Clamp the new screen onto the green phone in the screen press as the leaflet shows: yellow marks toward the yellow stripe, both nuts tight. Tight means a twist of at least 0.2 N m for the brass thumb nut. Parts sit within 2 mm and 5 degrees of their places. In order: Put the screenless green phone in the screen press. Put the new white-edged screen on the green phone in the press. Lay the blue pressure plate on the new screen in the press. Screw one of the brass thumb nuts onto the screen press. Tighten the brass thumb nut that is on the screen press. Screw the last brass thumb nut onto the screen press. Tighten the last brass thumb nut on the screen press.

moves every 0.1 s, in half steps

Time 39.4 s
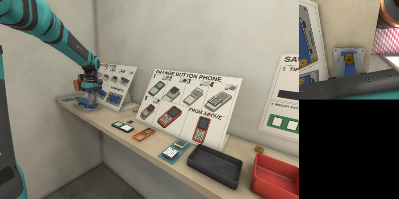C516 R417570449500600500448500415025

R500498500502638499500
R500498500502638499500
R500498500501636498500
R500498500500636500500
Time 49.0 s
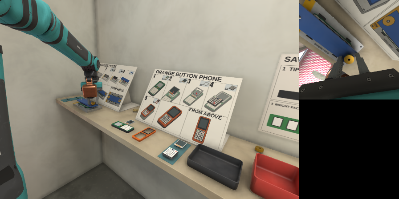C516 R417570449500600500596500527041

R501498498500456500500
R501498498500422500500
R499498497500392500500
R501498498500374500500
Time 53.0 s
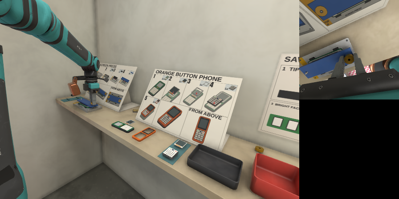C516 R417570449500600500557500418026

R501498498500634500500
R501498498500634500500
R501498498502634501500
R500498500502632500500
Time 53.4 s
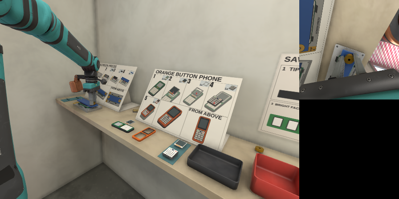C516 R417570449500600500479500402026

R500498500500632500500
R500498500502632499500
R500498500502634499500
R500498500502634499500
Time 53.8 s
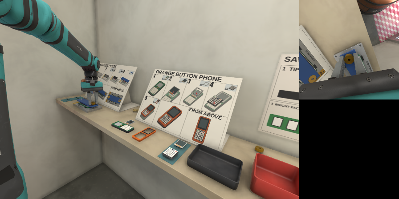C516 R417570449500600499415500447026

R500498500503634500500
R500498500503634499500
R502498500502634499500
R502498500500632498500
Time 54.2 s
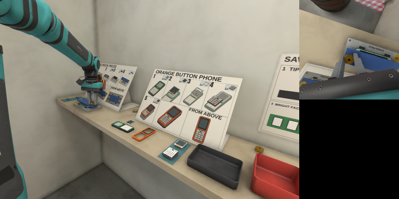C516 R417570449500600500403500526026

R502498500500632500500
R502498499500632500500
R502498499501634497500
R503498500500634497500
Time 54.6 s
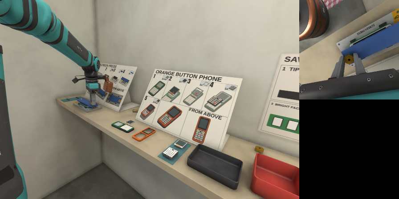C516 R417570449500600500452500588026

R503498499501634498500
R503498499500634500500
R502498500500634500500
R502498500500632500500
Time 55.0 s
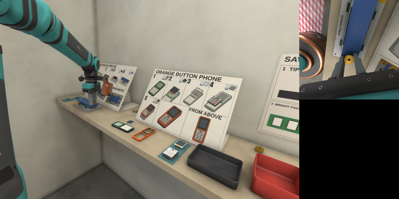C516 R417570449500600500531500595026

R502498500500632500500
R502498499500632500500
R502498499500622500500
R501498499500602500500
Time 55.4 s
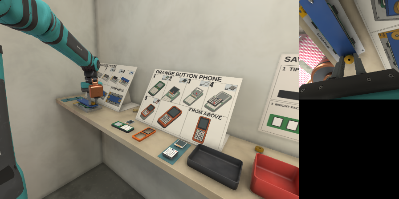C516 R417570449500600500588500547026

R501498498500568500500
R501498498500536500500
hold
hold
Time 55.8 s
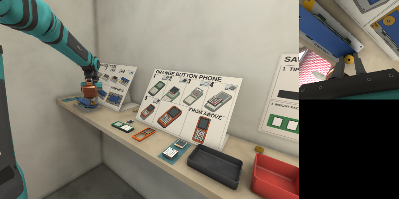C516 R417570449500600500597500525026

hold
R502498499500480500514
R502498499500456500510
R502498499500420500500
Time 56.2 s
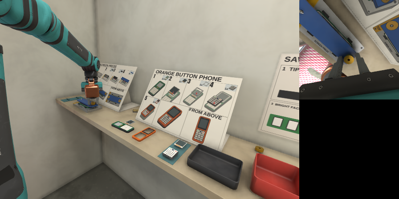C516 R417571449500600500592500540036

R501498498500392500500
R499498497500374500500
R500498497500368500500
R500498497500366500500
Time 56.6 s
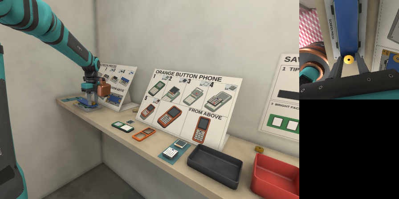C516 R417571449500600500540501592036

R501496497502366499500
R499496498502366499500
R500496498502366500500
R500498498500366500500
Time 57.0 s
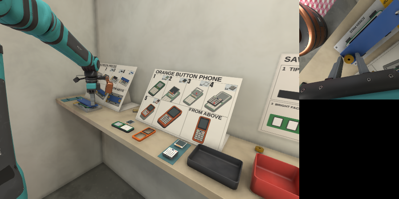C516 R417570449500600500460500592036

R501498498500368500500
R501498498500368500500
R501498498502368501500
R502498499501366502500
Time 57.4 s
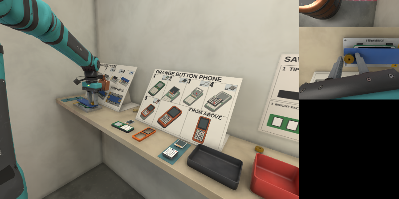C516 R417571449500600500406500535036

R501498497500366500500
R499498498500366500500
R500498498500368500500
R500498498500368500500
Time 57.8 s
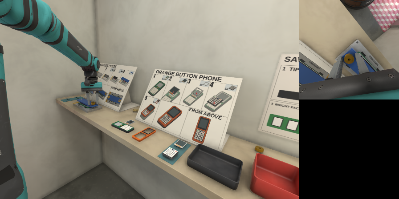C516 R417571449500600500410500456036

R501496498500368500500
R501496498500366500500
R501496499499366501500
R501498497498366501500
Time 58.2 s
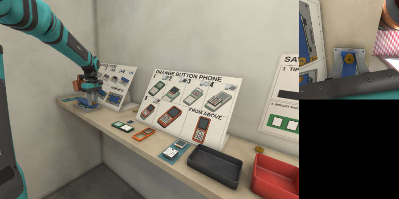C516 R417570449501600500470500404036

R501498497501368502500
R500498498500368502500
R500498498500368500500
R500498498500366500500
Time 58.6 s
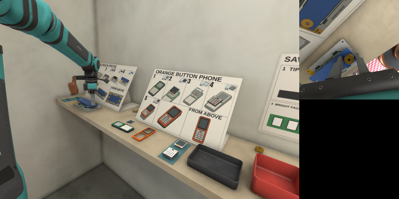C516 R417571449500600500549500413036

R501498498500366500500
R501496498500380500500
R501498499500400500500
R500498500499432498500
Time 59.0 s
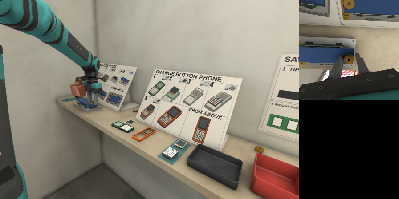C516 R417571449500600500594500465036

R499498498499464498500
hold
hold
hold
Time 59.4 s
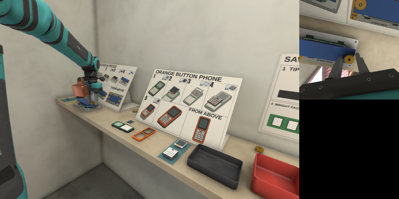C516 R417571449500600500597500474036

R501498498500504500486
R501498498501520502500
R501498498501544502500
R501498498500578500500
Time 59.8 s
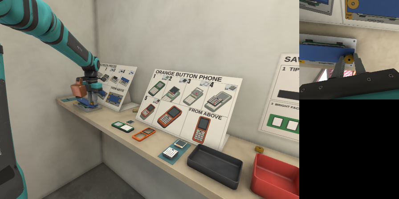C516 R417571449500600500591500459026

R501498497500608500500
R502498499500626500495
R502498499500632500500
R501498498500632500500
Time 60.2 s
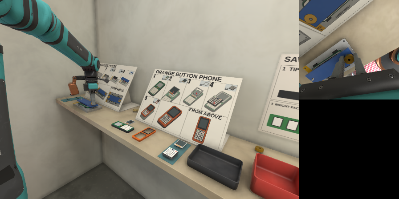C516 R417571449500600500539500408026

R501498498500632500500
R501498498500634500500
R500498498500634500500
R500498500500634500500
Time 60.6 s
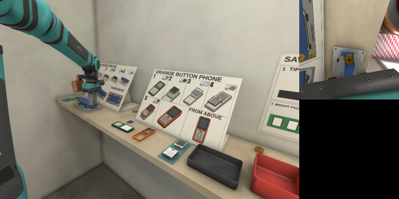C516 R417571449500600500460500408026

R500498500500632500500
R500498500500632500500
R500498500500634500500
R500498500501634498500
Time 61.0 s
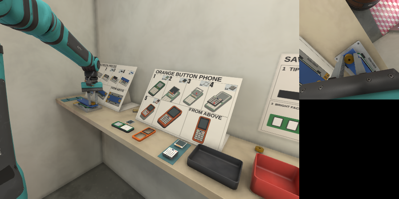C516 R417571449500600499406499466026

R500498500501634498500
R502498500500632498500
R502498500500634498500
R502498500502634498500
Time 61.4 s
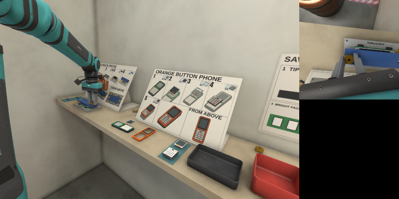C516 R417571449499600499410500545026

R502498499501634497500
R502498499502632499500
R501498499500632500500
R503498499500632500500
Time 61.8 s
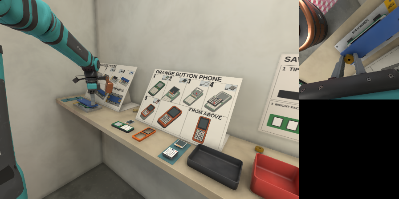C516 R417571449500600500470500596026

R503498499500634500500
R502498500500634500500
R502498500500634500500
R502498500500632500500
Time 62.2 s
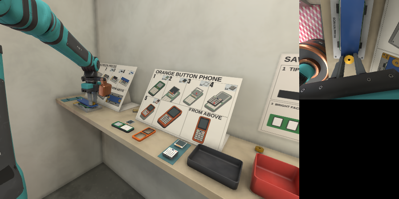C516 R417571449500600500549500587026

R502498499500632500500
R502498499500620500500
R501498499500602500500
R501498498500568500500
